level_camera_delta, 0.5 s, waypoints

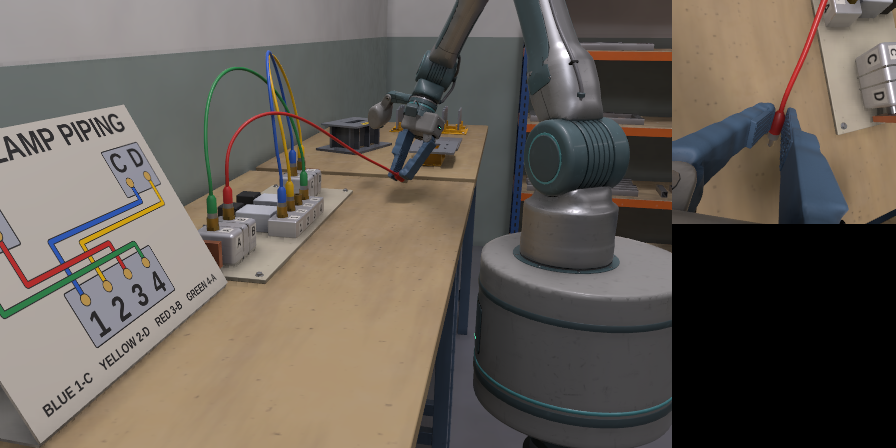R 133 314 1456, -36 88 -31, -77 -9 64, 13. Base. Camera 374, 0 28 96, 100 0 0

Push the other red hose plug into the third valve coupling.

R490471458442502540487 B500500500
